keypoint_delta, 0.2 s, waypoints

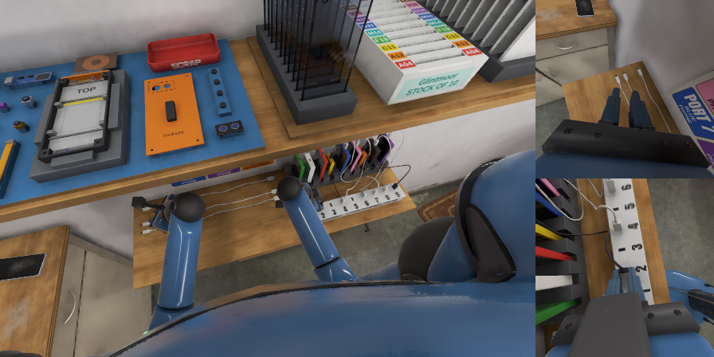R 181 775 355, 53 83 15, 28 0 -96, 15. L -337 671 269, -67 72 18, 26 0 97, 20. Base. Camera 839, 0 86 52, 100 0 0

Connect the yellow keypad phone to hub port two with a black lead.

R502509500502500486494500514 L500500500 B500500500
